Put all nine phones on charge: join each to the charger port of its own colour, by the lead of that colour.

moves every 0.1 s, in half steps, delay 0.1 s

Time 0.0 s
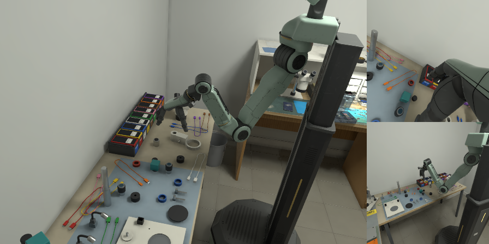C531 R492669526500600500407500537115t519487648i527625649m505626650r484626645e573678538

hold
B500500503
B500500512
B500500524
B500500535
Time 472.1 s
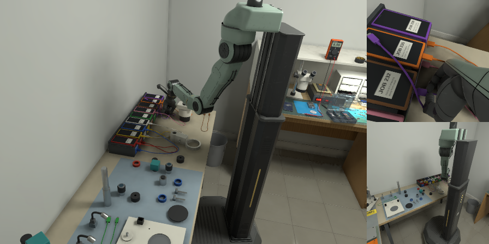C531 R473740673458585468534548581000t519548627i525565631m508554576r487551568e532673590

hold
R473496503500496500500
R473496503496496501500
R473496503494496501500
R473496501496496501500
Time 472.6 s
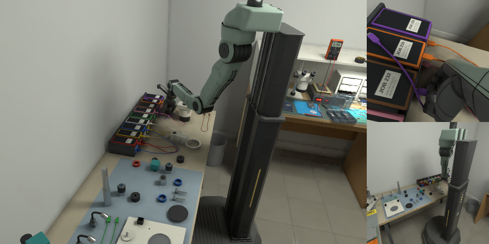C531 R473740673458584465534550580000t519548627i525565631m508554576r487551568e532672591

R473496501496496501500
R473496501496496501500
R473496501
hold
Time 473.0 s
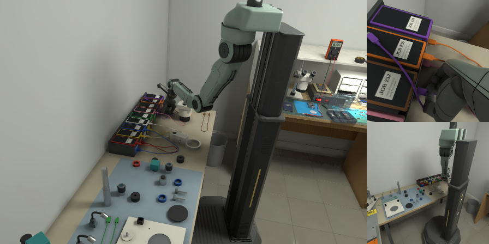C531 R472740672457582462533553578000t520548627i525566631m508554576r487551568e531671593

hold
hold
R486498499509498498500t504507497i502489494m500500501
R492500498517498497500t503501499i501497497m500499506r500499504
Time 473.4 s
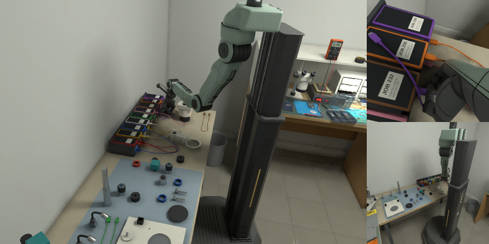C531 R471740672457582463533553578000t520548627i525565631m508554576r487551568e531671592

R495500497524498495500t503494501i500505499m500498509r500497508
R498500498530498494500t502491501i499508499m500500507r500499507
R498500500532498494500t502491502i499508500m500500504r500499507
R498498498530498492500t502492502m499500506r500500505
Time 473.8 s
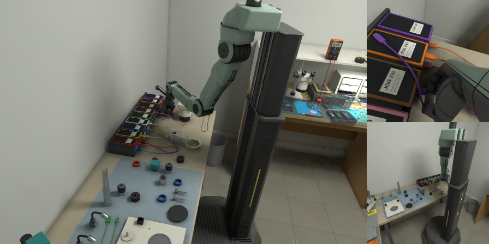C531 R472741673461589479534536587000t521543627i524572630m508552584r487549575e534676583

R499490496524500491500t503493502i500501500
R505484497517500489500t501499501m500500503
R508468500517502487500i500499500m500501501
R509454498520502484500t499503500
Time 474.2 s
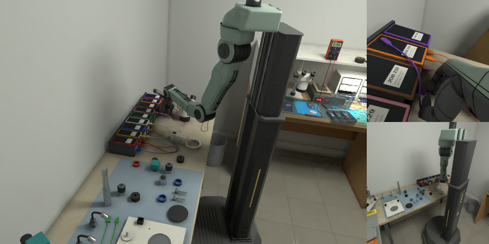C531 R473738673468594494536518592007t523537629i524574630m508552589r487549580e535678577

R500438500518502481500
R490426510513502484500
R470428527508502491500
R450442543504504501500
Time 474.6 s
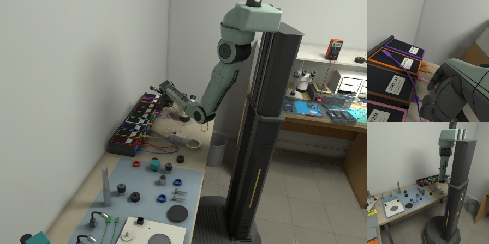C531 R472724675479597507539502592005t522539629i524574631m508553589r487549580e531677578

R438468555505508507500
R430488561506510509500
R431496557506510509500
R436498552506510509500
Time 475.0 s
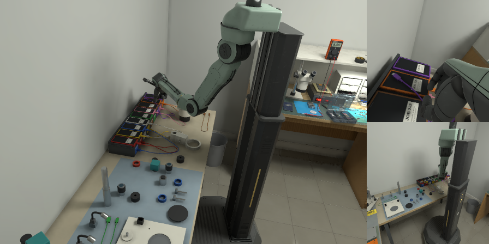C531 R458718688475596512544501590005t522539629i524574631m508553590r487549580e519668589

R453500540507508507500
R470500527505504505500
R485500511
hold
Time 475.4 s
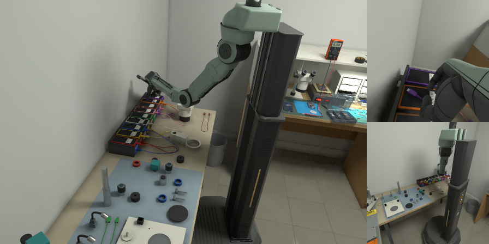C531 R449717696471594516548500588005t522539629i524574631m508553590r487549580e513663595

hold
hold
R498504502501506504500
R495508503505510507500
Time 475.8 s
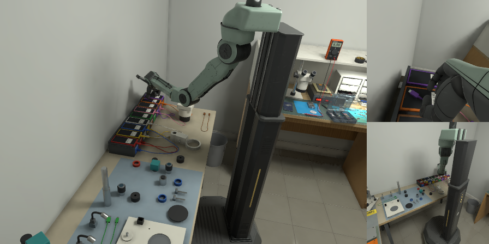C531 R448717696471594517549500587005t522539629i524574631m508553590r487549580e513663595

R491514504506514509500
R489518504506518511500
R491520504506514509500
R495524503503508505500
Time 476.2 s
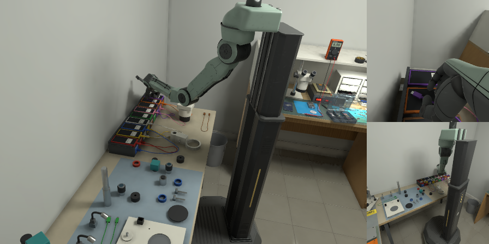C531 R446721697466591524558500581005t522539629i524574631m508553590r487549580e511662595

R498524502502504502500
R500518500
R500512498
hold
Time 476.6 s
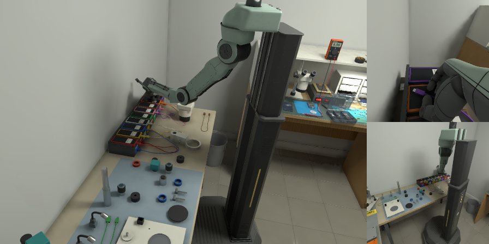C531 R446725697465590526560500580005t522539629i524574631m508553590r487549580e510661595

hold
Rt500499500
Ri500498500
Rt500503500i501495500
hold
Rt499504500i500495500
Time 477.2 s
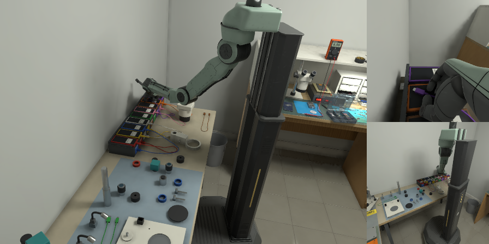C531 R446725697465590526560500580001t523541628i525570631m508553590r487549580e510661595

Rt499503500i500495500
Ri500495500
Rt500503501i501495500
Rt500503501
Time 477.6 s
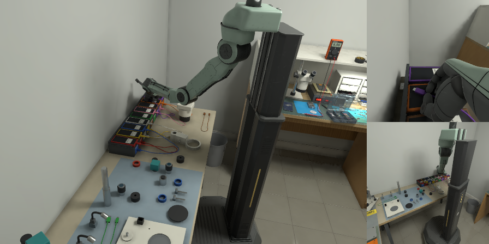C531 R446725697465590526560500580000t522544628i525565631m508553590r487549580e510661595

Rt500504501
Rt500499500
Rt500502499i500496498m500500499r500500499
Rt500504498i501494497m500500496r500500496
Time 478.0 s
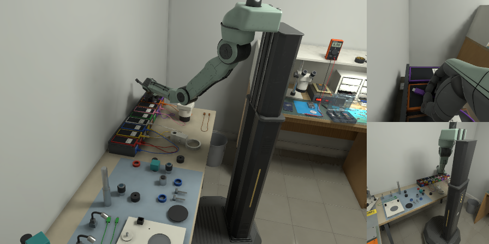C531 R446725697465590526560500580000t523546629i525564631m508553589r487549580e510661595

Rt500506497i501493496
Rm500500496r500500496
Rm500500496r500500497
Rm500500496r500500497
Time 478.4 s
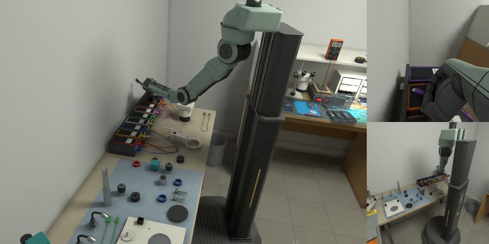C531 R446725697465590526560500580000t523546629i525563631m508553585r487549575e510661595

Rm500500496r500500497
R502500500m500500496r500501497
R502486500
R507474504500498500500t500505498i501494497m500500497r500501497
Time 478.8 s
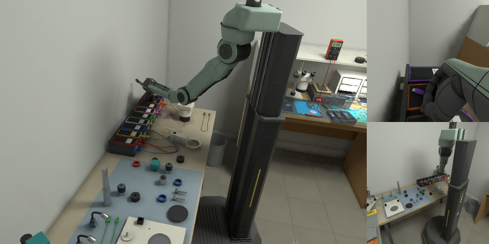C531 R446724697465590526560500580000t523546629i525563631m508553579r487550571e510661595

R532478513498490498500t500503499i501496498m500501497
R560490518499482496500m500500499r500501499
R573498523499478496500m500500502r500500501
R576500526497478493500r500500502
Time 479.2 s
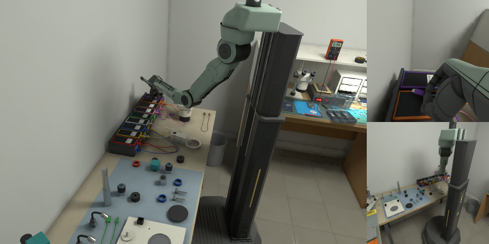C531 R457721701465591521551499586000t522545629i525563631m508553578r487551569e519666594

R576502526497478493500m500500502
R575500523497478495500t501504498i501495497
R577502524497478493500t501505498m500500499r500500499
R575502523499478494500t501505497m500500498r500501498
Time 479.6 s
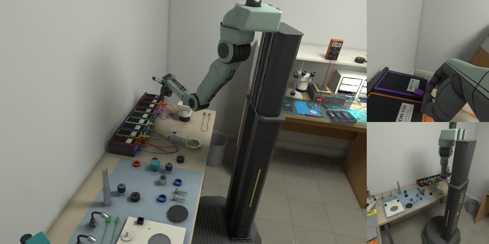C531 R474722706467593513535499594000t522545629i525563631m508553579r487550571e529670594

R563510521499480496500t501506497i501494496m500501497
R547516518499484496500t501506497i501494497r500501498
R522522511499490496500t500505498
R501524504
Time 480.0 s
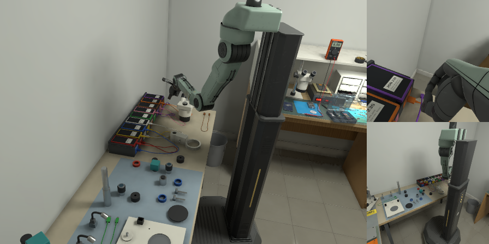C531 R484725710468595508523500597000t523547628i526561630m508554576r487552568e534670596

R496516501500500500500t500506497i500496497
Rm500500499
hold
Rt501504499i501497499m500500498r499501498
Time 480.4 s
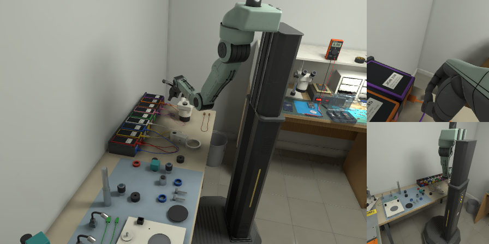C531 R484727710468595508523500597000t522547628i525561630m508554576r487552568e534670596

R500498500t500501500i500499500m500500499r499500499
R498486498500504500500t500498500i500503500m500500502r500499502
R499476496500510500500t500494500i499509500m500499507r500498506
R499482494498520500500t500492500i499512500m500497510r501497509
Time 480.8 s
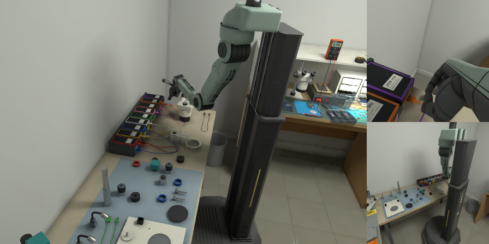C531 R484725709469594509527500596000t522545628i525565630m508554578r486551569e534670596

R500492492498530498500t500493500m500500508r500499507
R498498491498534498500m500500508r500499507
R498500489498536498500t500499500i499501500
R498500489498536498500
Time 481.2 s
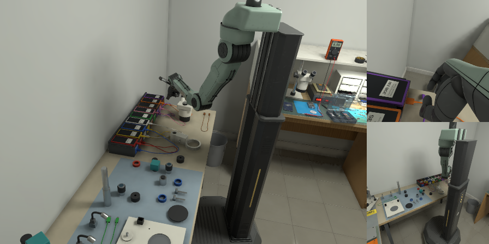C531 R484723708473595515550500587006t522538628i524574631m508552588r486549579e530669595

R498500489498536498500
R498500489498536498500
R496500489498536498500
R498502489498536500500
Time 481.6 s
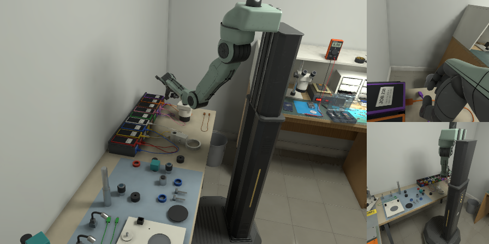C531 R484724706479595521572500569006t522539628i524574631m508552589r486549579e524666597

R498500491498536500500
R498500489496536497500
R496500489496536497500
R498500491498534498500
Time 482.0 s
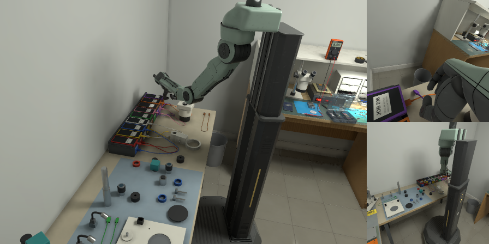C531 R484724704486596525588501547006t522539628i524574631m508552589r486549579e517660602

R497500493498530498500
R499500494498522500500
R501498496498516500500
hold
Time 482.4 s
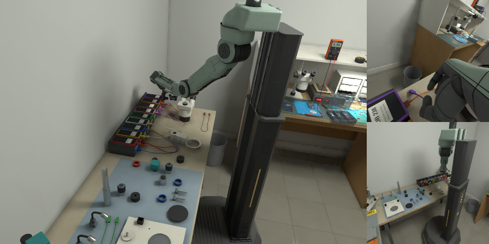C531 R484724702491596527595500531006t522539628i524574631m508552589r486549579e512655606

R498498500
hold
hold
R503512505502500500500
R504526511504500501500
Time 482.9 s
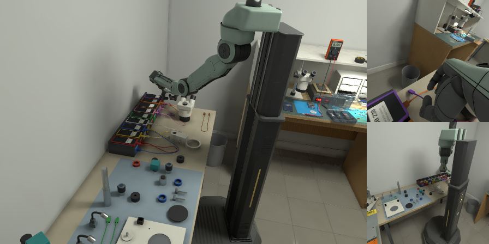C531 R483724702492596527596500529006t522539628i524574631m508552589r486549579e511654607

R505534513506500501500
R505534513508500502500
R504530509
R503526505
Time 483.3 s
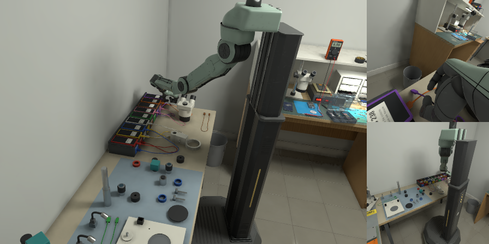C531 R485731705491595531596500529006t522539628i524574631m508552589r486549579e510651610

R502524502
R500520500
hold
hold
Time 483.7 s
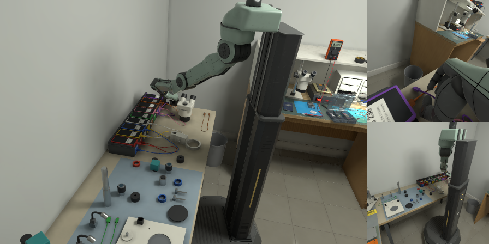C531 R485736706491595531596500529006t522539628i524574631m508552589r486549579e508647613

R500500498
hold
Rt500502500i500498500
Rt500505500i500495500
R500500500
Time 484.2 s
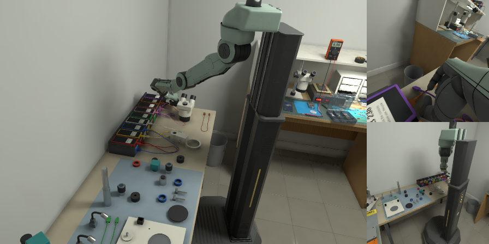C531 R485736706491595531596500529004t522540628i524573631m508552589r486549579e508647613

Ri500495500
Rt500502500i500495500
Rt500503500i500495500
Ri501495500
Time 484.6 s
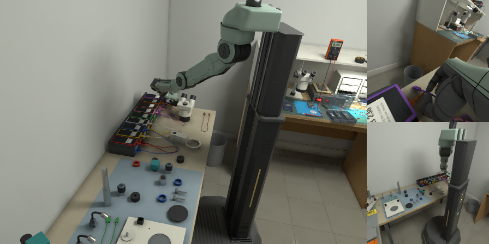C531 R485736706491595531596500529000t522544629i524567631m508552589r486549579e508647613

Rt500504500i501494499
Rt500504500i501494498
Rt501505500i501494498
Rt501501499i501497498
